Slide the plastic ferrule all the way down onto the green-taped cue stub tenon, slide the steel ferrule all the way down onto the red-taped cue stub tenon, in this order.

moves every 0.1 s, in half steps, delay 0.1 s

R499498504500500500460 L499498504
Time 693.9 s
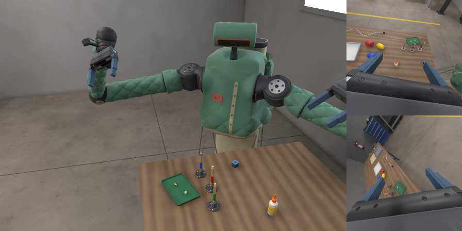C528 R426593493501557418414543528110e384657610 L604601429421561495497504600110e717665469

R502500501500500500460
R506504498504500499460
R518520490510496499460
R534538480518494499460
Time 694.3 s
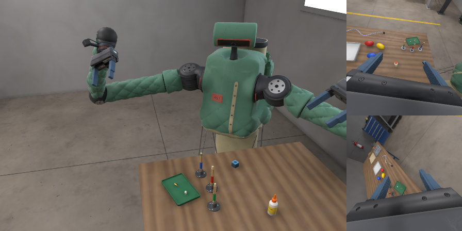C528 R428595492502560420414543529062e385657608 L604601429421561495497504600110e717665469

R552558470529492500462
R562570463535492500500 L501496502
R569574459537490499500e515492418
R571576458539490497500e512476434
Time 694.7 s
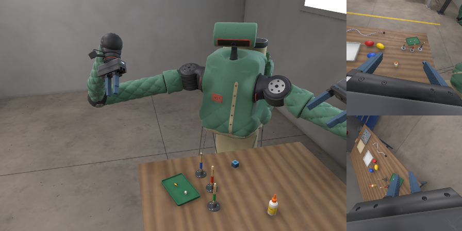C528 R440609484507577436412536533024e387655594 L604601429421561495497504600110e717665469

R569576459539490497500e509460445
R568576461539490497500e511456445
R568576461539490499500e515458437 L499498504
R567572459539490499500e518454434
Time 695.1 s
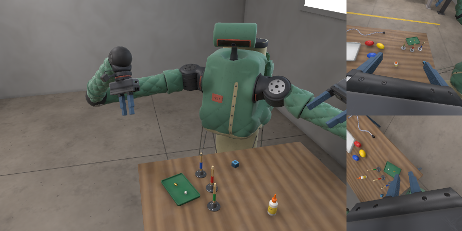C528 R453624476512590458411528535024e388648585 L604601429421561495497504600110e717665469

R568576457539490497500e523454429
R567574459537490497500e528456427
R569578459539490497500e534460419
R567574459537490497500e539464415
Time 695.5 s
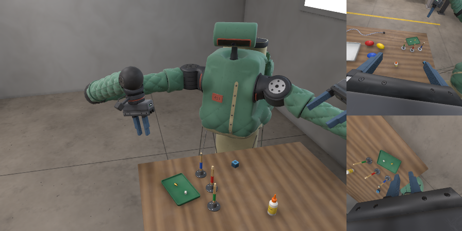C528 R470643465515598490408518535024e395635567 L604601429421561495497504600110e717664469

R565574458537490497500e547464411
R567574457537490497500e554462407
R567574459537490497500e564472400
R567572459537490497500e572474397
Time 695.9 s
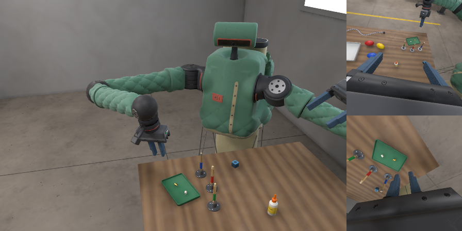C528 R482657457516597515406511533024e402629554 L604601429421561495497504600110e717664469

R568576457537490499500e583466394
R567572457537490499500e591474393
R566570462535490498500e596484396
R557562466529492498500e590500409 L499496504
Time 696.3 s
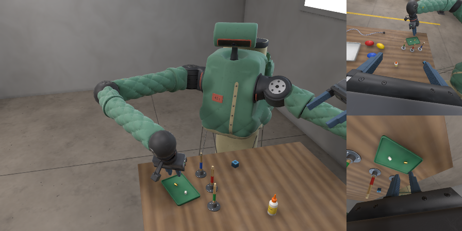C528 R498676447515587547404502527024e423621529 L604601429421561495497504600110e717664469

R537540477518494499500e570500433
R521524487512496498500e551496455
R507508496e530498474
Re516506485
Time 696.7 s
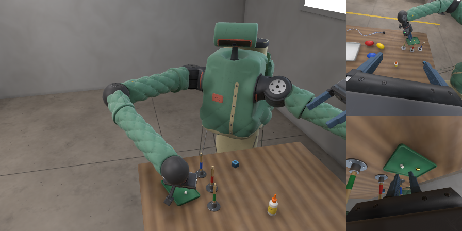C528 R504682443514582556403500524024e431619521 L604601429421561495497504600110e717664469

hold
L499498502
hold
hold
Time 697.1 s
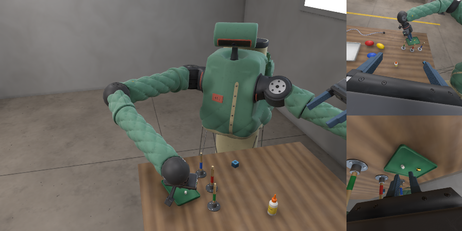C528 R504682443514582555403500524024e432619521 L604601429421561495497504600110e717664469

R499496504
R498494507
L499496504
hold
hold
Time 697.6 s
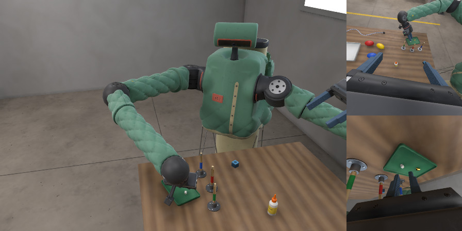C528 R504682443514582555403500524024e432619521 L604601429421561495497504600110e717664469

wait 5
R499500502500496500500
R501506504500490500500
R504514505501484502500e527496479
R504520505500482500500e531484478
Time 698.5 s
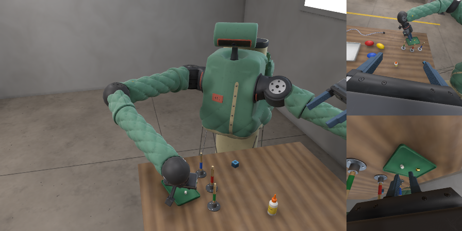C528 R504683443511582556402500519024e433618520 L604601429421561495497504600110e717664469

R501522504500486500500e529488479
R497520505500490500500e518508484
R499516504
R499510504500500500490
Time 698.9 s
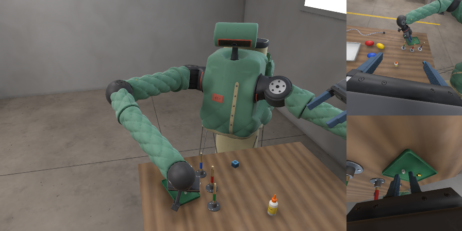C528 R504688444506582557401500510024e436616519 L604601429421561495497504600110e717664469

hold
R501500504
R501498502
R501498502498500501486
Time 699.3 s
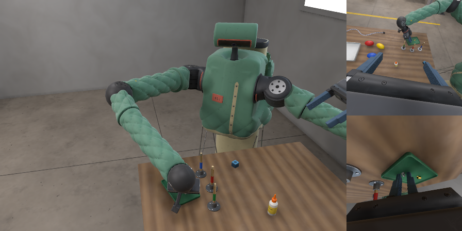C528 R504690444506582557401500510014e436617518 L604601429421561495497504600110e717664469

R499498502
hold
hold
hold
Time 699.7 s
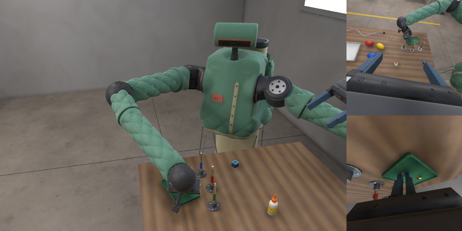C528 R504690444506582557401500510009e436617518 L604601429421561495497504600110e717664469

R501492502
R501484502
R501466502499498498500
R501448502495498497500
R504430501486494496500
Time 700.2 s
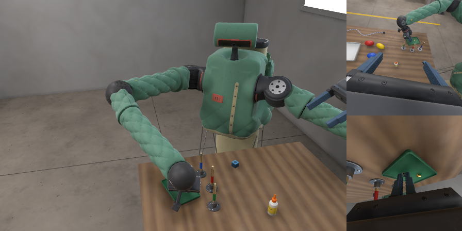C528 R505687444506582557400500510009e436616519 L604601429421561495497504600110e717664469

R510418497474488491500
R517416493460482485500
R520420490451478481500
R524434489446476481500
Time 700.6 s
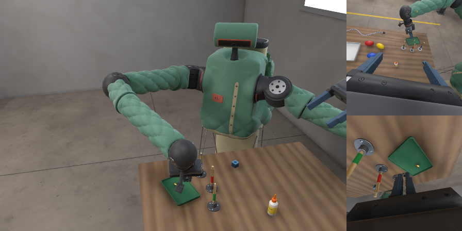C528 R507671442507590542400508501009e432607524 L604601429421561495497504600110e717664469

R524452489444474481500e463494538
R524472489442474480500e456512540
R523488487444474479500e453532539
R525498486443474477500
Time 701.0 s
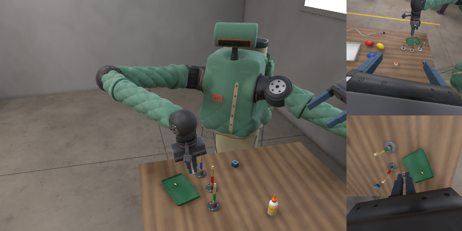C528 R512661440516599506404517477009e422604534 L604601429421561495497504600110e717664469

R525500486443474477500
R525502486444476479500
R526500488444476479500
R526502488444474479500
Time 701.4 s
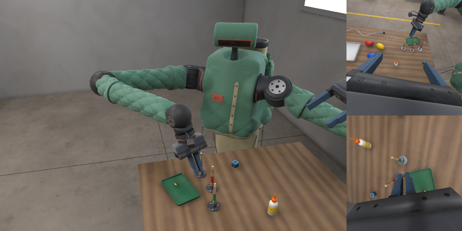C528 R518661436535588468415515450009e410617545 L604601429421561495497504600110e717664469

R523502487444474479500
R521502487450478479500e477582521
R518502490458482483500
R511500495472488490500
